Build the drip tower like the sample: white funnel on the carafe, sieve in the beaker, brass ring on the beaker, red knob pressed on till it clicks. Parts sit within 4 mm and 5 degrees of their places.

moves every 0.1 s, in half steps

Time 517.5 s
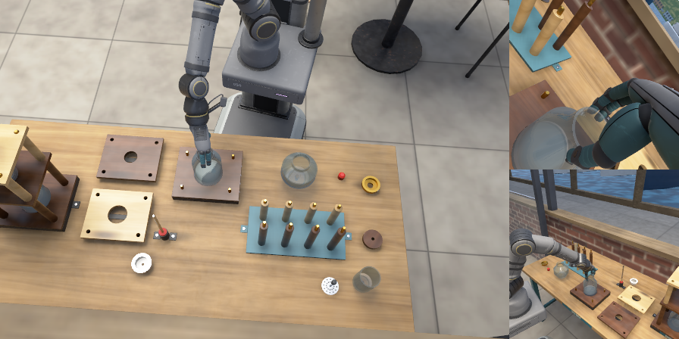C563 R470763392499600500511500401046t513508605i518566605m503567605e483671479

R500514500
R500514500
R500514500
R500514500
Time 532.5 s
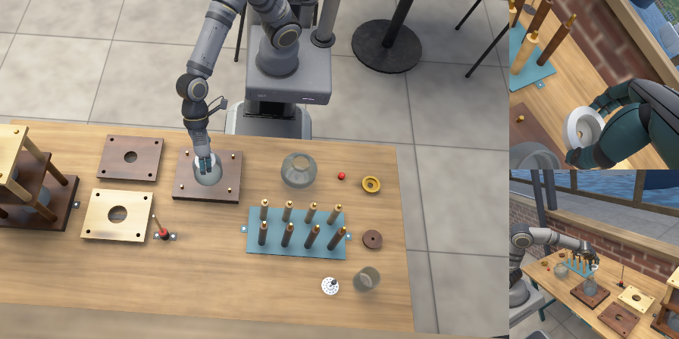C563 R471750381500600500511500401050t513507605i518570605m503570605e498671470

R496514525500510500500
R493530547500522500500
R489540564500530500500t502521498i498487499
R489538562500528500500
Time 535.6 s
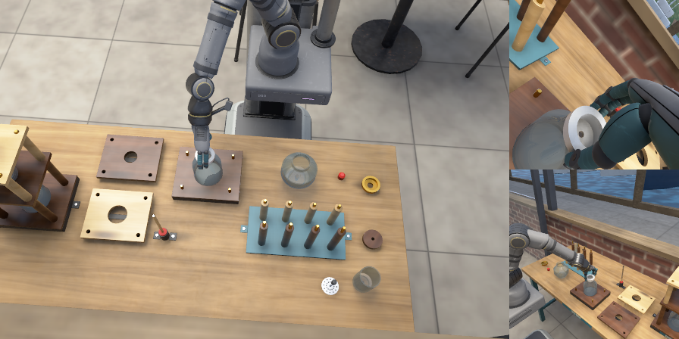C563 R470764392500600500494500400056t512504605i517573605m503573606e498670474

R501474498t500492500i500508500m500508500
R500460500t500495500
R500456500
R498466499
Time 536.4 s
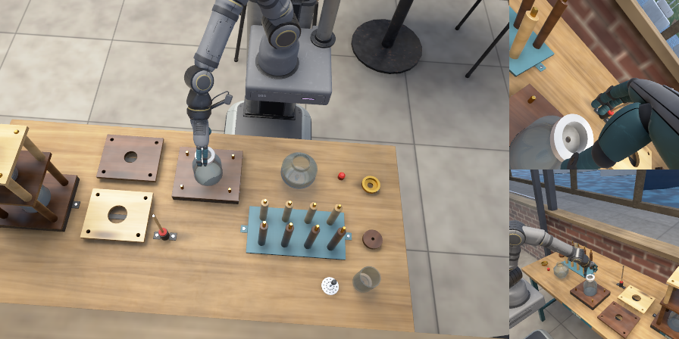C563 R470756392500600500494500400070t512498605i517581605m503581606e503668475

R517486470t500502500i500498500m500498500
R535472439t500508500i500492500m500492500
R558462406t500511500i500489500m500489500
R572462389t500511500i501489500m500488500
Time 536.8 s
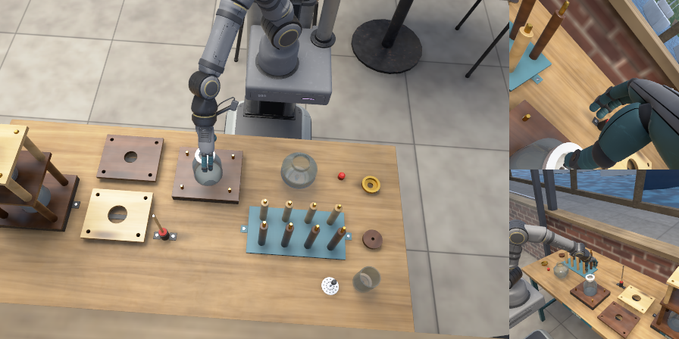C563 R475752382500600500494500400053t512506605i517571605m503572606e504668472

R582466384t500509500i501496500m500495500
R588470381t500503500i500495500m500495500
R592472384t500503500
R594476383
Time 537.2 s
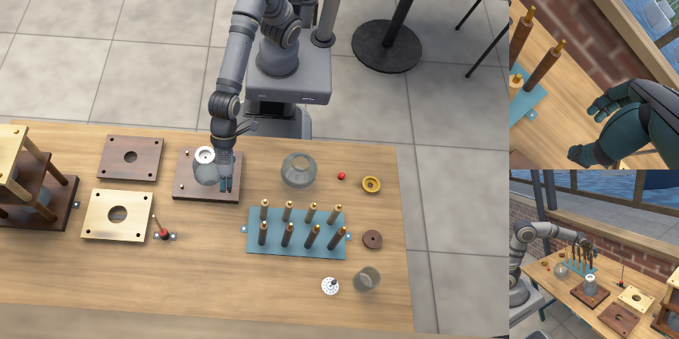C563 R489747363500600501494501400041t512512605i518566606m503566606e506671461

R598482386t501509499i500494499m500496499
R596486387t500501500i500499500m500499500
R592492394i500501500
R583500405
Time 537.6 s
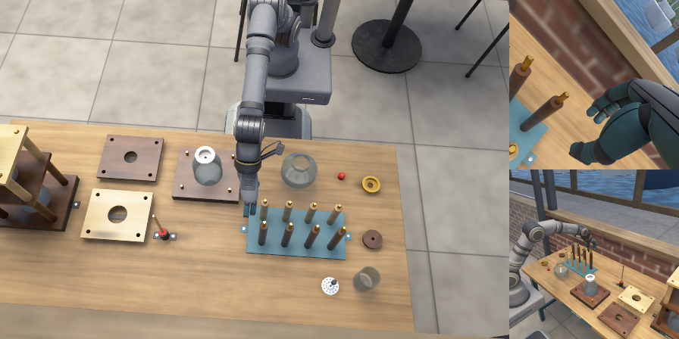C563 R504745345500600501494501400037t513514605i518564605m503564606e511677448

R566516425m500501500
R547532447
R526546469
R511554486
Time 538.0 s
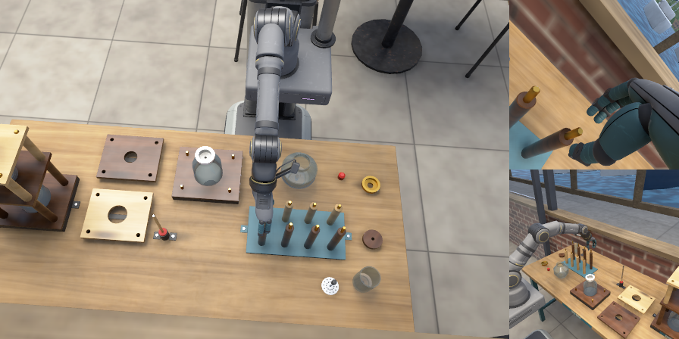C563 R512750337500600500494500400039t513514605i518565605m503565606e515684439

R502560497
R500562500
R499560502
R499558502
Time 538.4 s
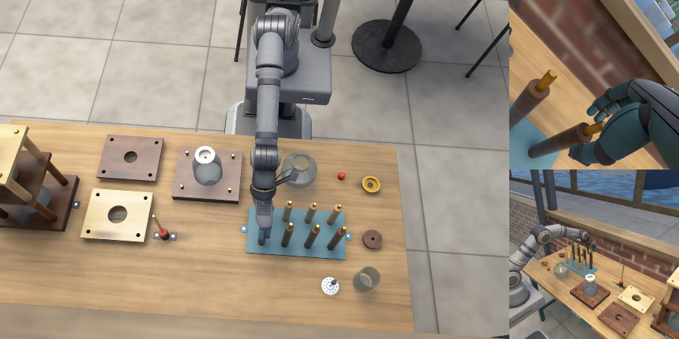C563 R512760336500600500494500400039t513514605i518565605m503565606e515687437

R499542502
hold
hold
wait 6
Rt500506500i500495500m500494500
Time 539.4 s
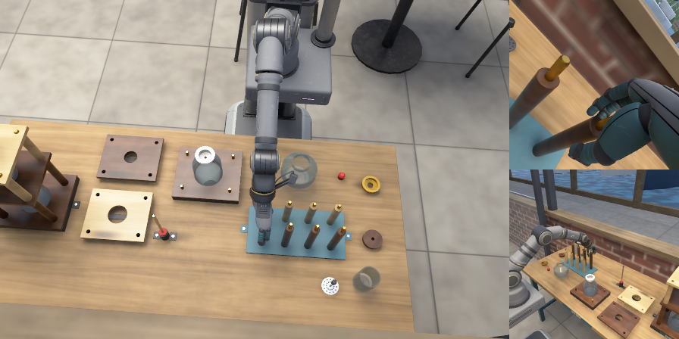C563 R512764336500600500494500400039t513514605i518565605m503565606e514689436

hold
Rt500506500i500495500m500494500
Rt500505500i500495500m500494500
Rt500505500i500495500m500494500
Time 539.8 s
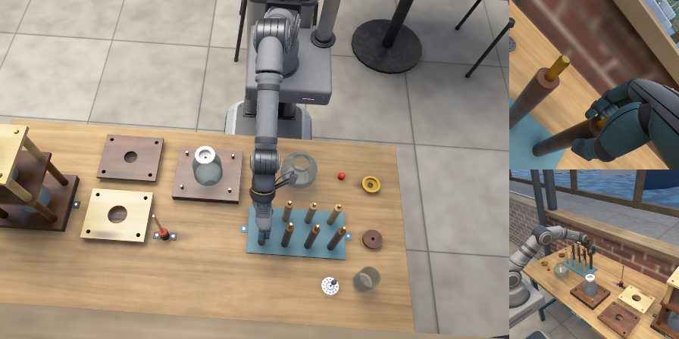C563 R512764336500600500494500400026t513520605i518559605m503558606e514689436

Rt500505500i500495500m500494500
Rt500505500i500495500m500494500
Rt500500499i500495500m500499500
Rt500503499i500499500m500498499
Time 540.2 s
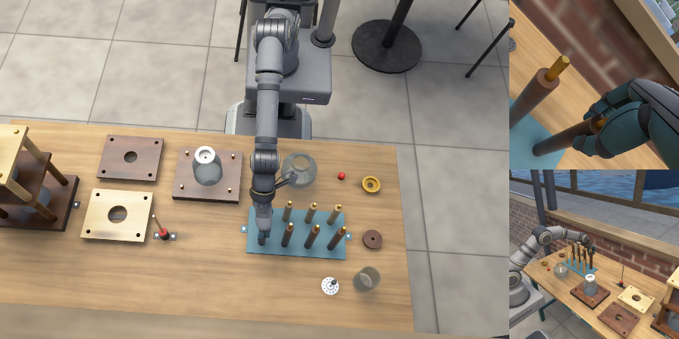C563 R512764336500600500494500400018t513522605i518554606m503553606e514689436

Rt501510497i500496498m500497498
Rt501516496i500493498m500495498
Rt501516495i500492497m500495498
Rt501515496m500494498
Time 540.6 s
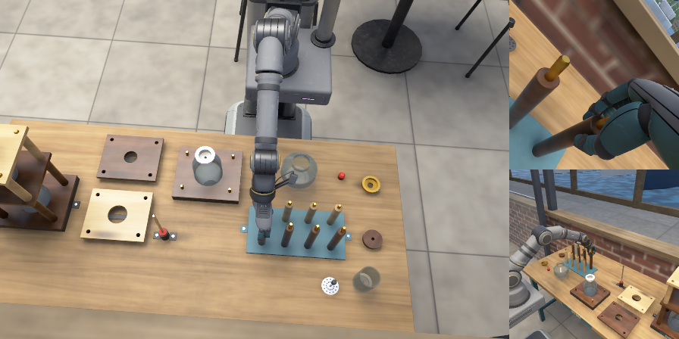C563 R512764336500600500494500400016t513525604i518553605m503553606e514689436

hold
R499490502t501512497i499494498m501495498
R499478502
R497464500
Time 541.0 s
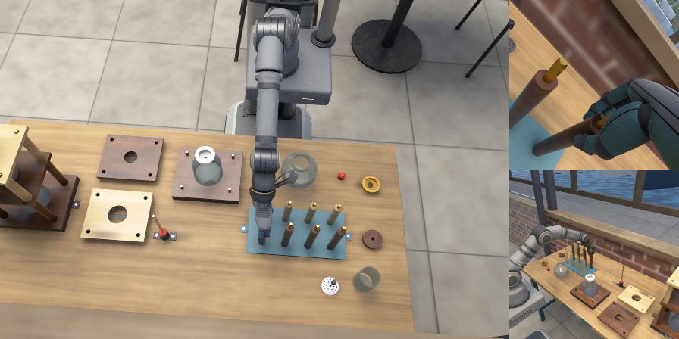C563 R512763337500600500494500400016t513524604i518553605m503553606e514688436

R496458502
R487456508500504500500
R472458517500508500500
R451462533500516500500i500493498
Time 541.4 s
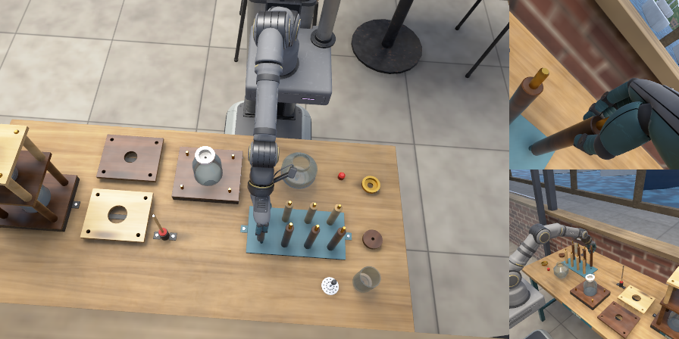C563 R510756338500600500491500400016t513524605i518553605m504553606e514685438

R427468548500522500500t500514496i500492498m500494498
R409472559500528500500t501516495i499491497m500493497
R394474568500532500500t501517495i499490497
R387478571500534500500
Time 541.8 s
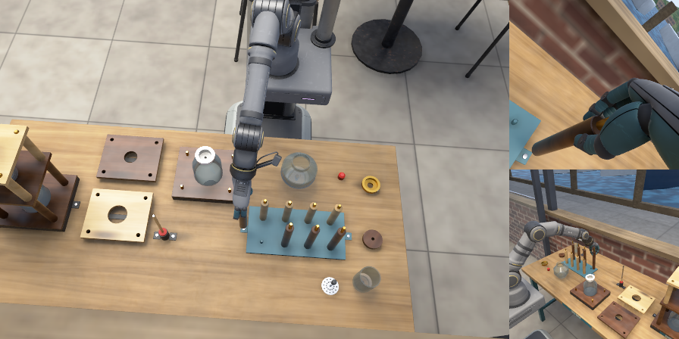C563 R495751347500600500476500403016t513525604i518553605m503553605e513679445

R384480576500536500500
R384486576501538498500t501514496i499492498m501494498
R384488576501538498500t500512497i499493498
R384492576500538500500t500511497m500495498
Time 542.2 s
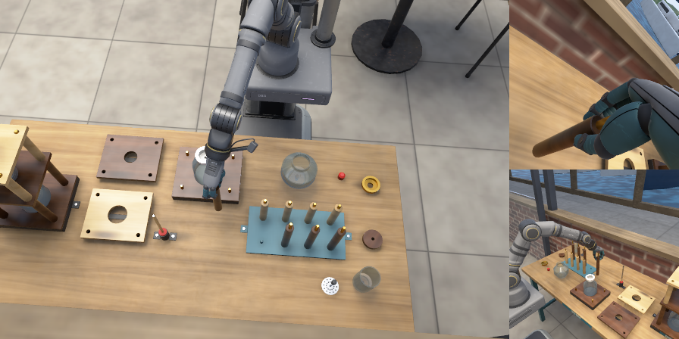C563 R477749360501600499457500410016t513524605i517553605m504553606e511674452

R383494577502538501500i500493498
R387500575502536501500
R392504572502534501500
R406510562500530500500
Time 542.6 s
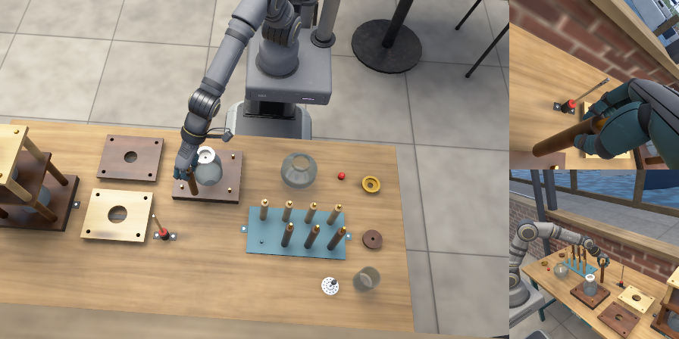C563 R458749372500600500440500420016t513524605i518553605m503553606e509672456

R419512555500526500500
R443510540500520500500
R466506522
R486502509
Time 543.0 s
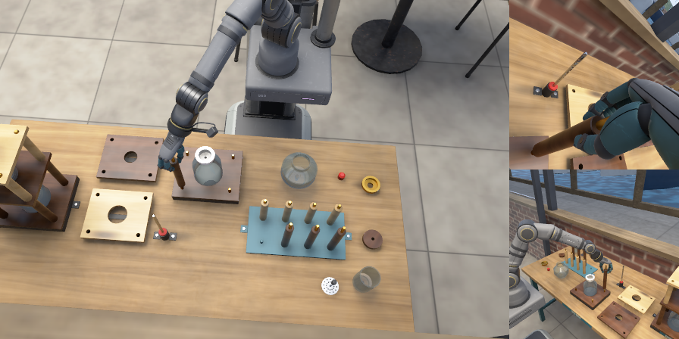C563 R450751378500600499431500427016t513524605i518553605m503553606e508672457

hold
hold
hold
hold
